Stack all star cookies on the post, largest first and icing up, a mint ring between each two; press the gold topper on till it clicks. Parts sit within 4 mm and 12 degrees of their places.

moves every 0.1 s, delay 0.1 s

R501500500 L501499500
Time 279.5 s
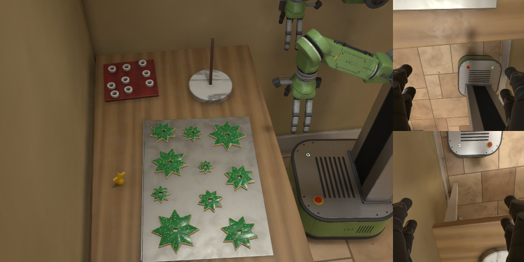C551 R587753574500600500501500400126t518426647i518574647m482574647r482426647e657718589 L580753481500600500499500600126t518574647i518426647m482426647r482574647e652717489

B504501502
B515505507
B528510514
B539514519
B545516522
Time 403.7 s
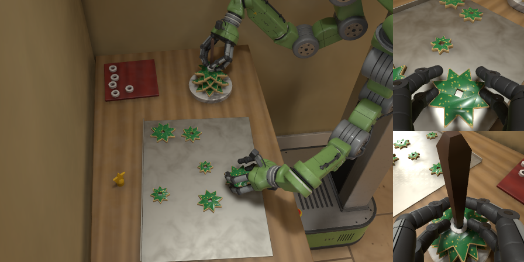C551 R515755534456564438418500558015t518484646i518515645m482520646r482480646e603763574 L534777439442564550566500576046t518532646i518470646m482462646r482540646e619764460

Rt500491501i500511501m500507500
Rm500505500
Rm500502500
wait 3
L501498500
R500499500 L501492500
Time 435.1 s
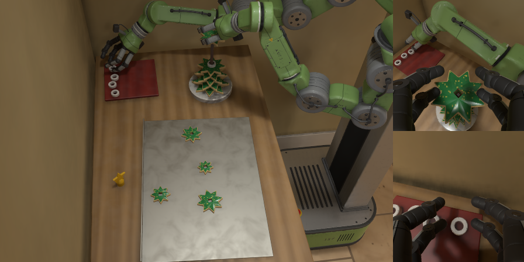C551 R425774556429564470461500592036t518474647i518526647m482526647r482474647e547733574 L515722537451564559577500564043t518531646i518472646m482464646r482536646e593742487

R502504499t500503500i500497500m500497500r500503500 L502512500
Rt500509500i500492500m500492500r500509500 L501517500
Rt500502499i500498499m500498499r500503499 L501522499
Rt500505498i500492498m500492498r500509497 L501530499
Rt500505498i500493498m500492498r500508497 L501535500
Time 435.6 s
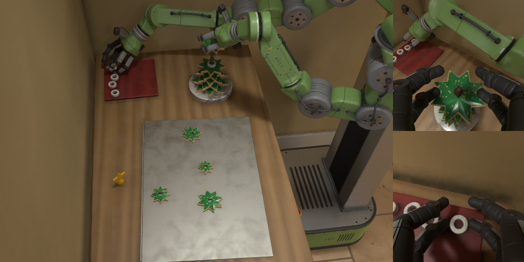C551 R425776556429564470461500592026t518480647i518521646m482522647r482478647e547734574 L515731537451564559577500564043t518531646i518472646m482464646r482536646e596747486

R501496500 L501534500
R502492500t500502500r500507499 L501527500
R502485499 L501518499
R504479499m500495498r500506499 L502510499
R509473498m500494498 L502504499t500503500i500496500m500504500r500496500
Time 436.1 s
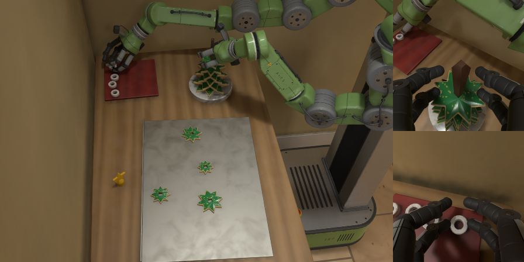C551 R425772556429564470461500592015t518484645i518515645m482520646r482480646e547732574 L515747537451564559577500564043t518531646i518472646m482464646r482536646e603757485

R515472496501499500500r500506498 Lt500508501i500490501m500497501r500502501
R521474495501498500500 Lt500511501i500486501m500493501r500506501
R524477494500497500500 L501498500t500509500m500493500r500507500
R526479493 L501493500t500505500
R527480493500498500500 L501487500i500497500r500502500
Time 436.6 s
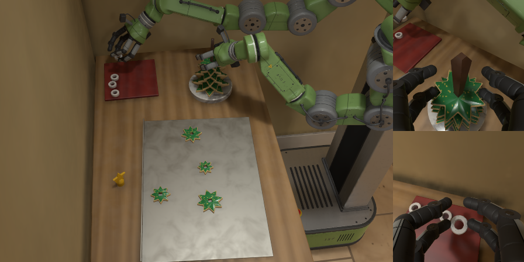C551 R433760554430564469459499591015t518484645i518515645m482520646r482481646e553735574 L515748537451564559577500564066t518541647i518460647m482459647r482541647e603757485

R527481493500497499500 L501483499e491494502
R528481493500497499500 L502484498
R528482492500497500500 L508491491
R528482492500497500500 L514497481
R529482492 L516501468500498500500
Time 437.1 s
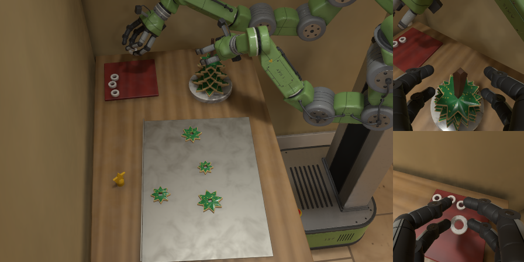C551 R448749550431564466455499589015t518484645i518515645m482520646r482481646e562739573 L516741535451564559577500564070t518543647i518457647m482457647r482543647e601754485

R529483492500498499500 L514506457500496500500t500497500i500503500m500503500r500498500
R529484492499497499500 L508509451500494500500i500504500m500504500r500496500
R529484493500497500500 L502511448500492500500t500495499i500508499m500508499r500492499
R528484493500497500500 L499512447500490500500t500499500i500502500m500502500r500499500
R528484492500497499500 L498513447500489500500i500499500m500499500r500501500
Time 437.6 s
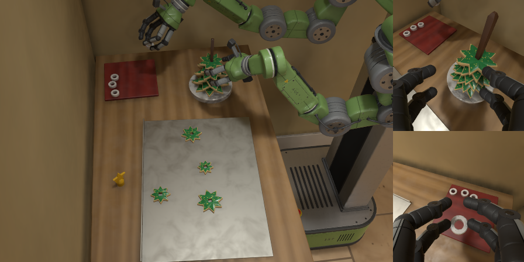C551 R463740546432564464452499588015t518484645i518515645m482520646r482481646e571741572 L521745512446564555571500570063t518540646i518461647m482461646r482539647e611758477

R529484492 L497513448499490500500i500497500
R529483492500498499500 L496513448499490500500
R529484493500497500500 L495513448500489500500
R529485493499497500500 L495513448500489500500
R529485493500497499500 L495513448499490500500
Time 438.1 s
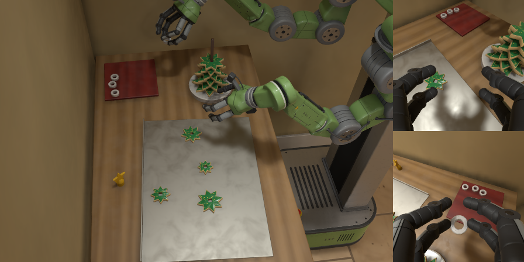C551 R480731542434564461448499585015t518484645i518515645m482520646r482481646e581741571 L518753480436564543555499584064t518540647i518460646m482460646r482540647e616761470

R530484493500497499500 L495512448499490500500
R530485493 L495512449499489500500
R530485493500497499500 L496513449499489500500
R530486492e507495500 L496513449499489500500e491510485
R530487492500497500500 L495513449500489500500
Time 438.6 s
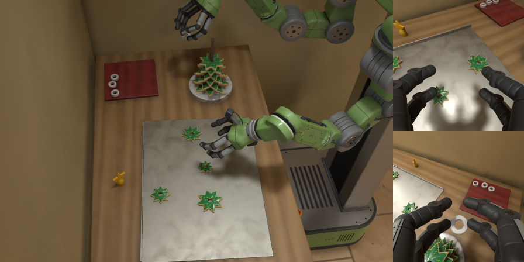C551 R496722538436564458444499583015t518484645i518515645m482520646r482481646e588739570 L515760451429564529538499593065t518540647i518460646m482460646r482540647e614763464

R530489492500497500500 L494514449500489500500
R530491493 L495515450499490500500
R527496494500498499500 L497513456499490500500
R523501495500497499500 L499512463499490500500
R516503497 L500510474499492500500
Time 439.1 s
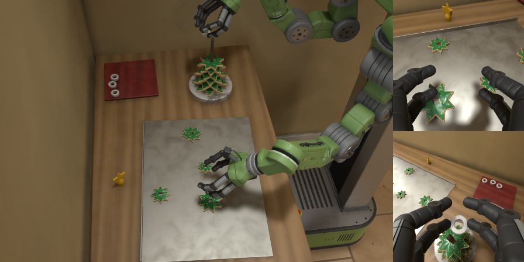C551 R512718534438564456441499581015t518484645i518515645m482520646r482481646e593743569 L512768424425565516520499598065t518540647i518460646m482460646r482540647e611764457

R509503499 L500507485499493500500
R504502500 L500503493
L500500499
hold
hold
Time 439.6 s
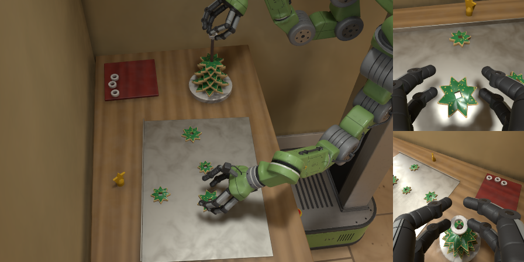C551 R515719534439565455440499580015t518484645i518515645m482520646r482481646e594744569 L512771417424565510512500599065t518540647i518460646m482460646r482540647e611765456

hold
hold
L501499502
hold
R501500502 L500499502
hold
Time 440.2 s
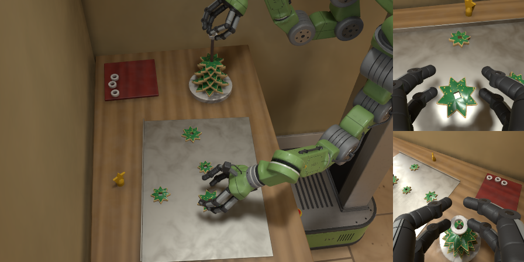C551 R515719534439565455440499580015t518484645i518515645m482520646r482481646e594744569 L512771418424565509512500599065t518540647i518460646m482460646r482540647e611765457

L501499501
hold
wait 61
R501502501e497505500 L500505500e500499500
R501504501 L500512499e502504501
R501506501 L500513499500500501500
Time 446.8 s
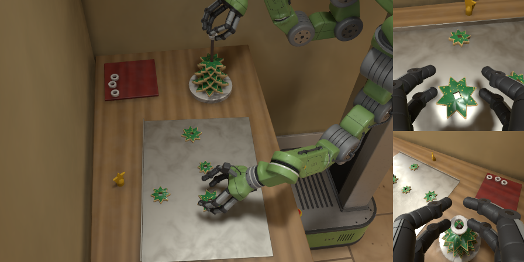C551 R515721534439565455440500580015t518484645i518515645m482520646r482481646e593745569 L511773418424565510512500599065t518540647i518460646m482460646r482540647e612766457

R501508501 L501512500
R501510501 L501508501
R502513501 L501504501t500497500i500503500m500503500r500497500
R501516501 Lt500492500i500508500m500508500r500492500
R500520501 Lt500488500i500512500m500512500r500488500
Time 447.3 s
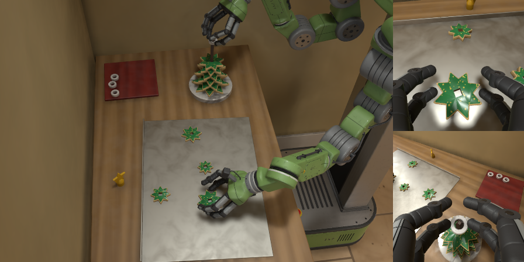C551 R515727534439565455440499580015t518484645i518515645m482520646r482481646e596750570 L511777418424564510512500599058t518537647i518463646m482463646r482538647e613768458

R501527501 Lt500499500i500502500m500502500r500498500
R501531500 Lt500496499i500506499m500507499r500493499
R501529500 L501502500i500505499r500493499
R501524501 Lt500495499i500506499m500508499r500492499
R501517501 Lr500492499
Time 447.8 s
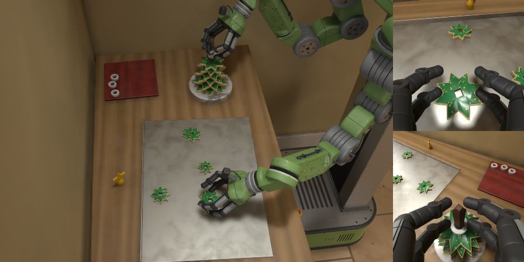C551 R515741534439565455440499580015t518484645i518515645m482520646r482481646e602759571 L511777418424564510512500599042t518529646i518472646m482467646r482534647e613768458

R501509500 Li500502500
R501504500t500498501i500502501m500497499r500503499
Rt500494501i500508502m500502500r500498500 Lr500492499
Rt500491501i500511502m500505500r500494500
Rm500505500r500494500
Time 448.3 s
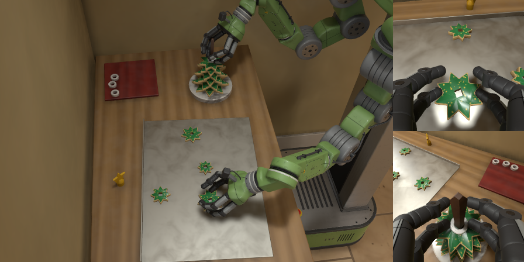C551 R515745534439565455440499580023t518480646i518519646m482522646r482479646e604762571 L511777417424564510512500599037t518527646i518474646m482468646r482534647e613768458

hold
hold
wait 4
L501497500
R500499501 L501492501
R500496501 L500482502
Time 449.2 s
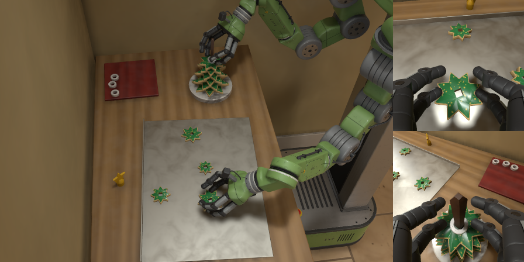C551 R515745534439565455440499580035t518474646i518525647m482526646r482474646e604762571 L511777417424564510512500599037t518527646i518474646m482468646r482534647e613767458

R501492501 L501474506500501500500i500499500m500506499r500493499
R502488501 L502470515500502500500i500500499m500507499
R503486502 L502469525500503500500i500501500r500492499
R509488507 L501471532500503500500i500501500
R518490513 L501475536500504500500
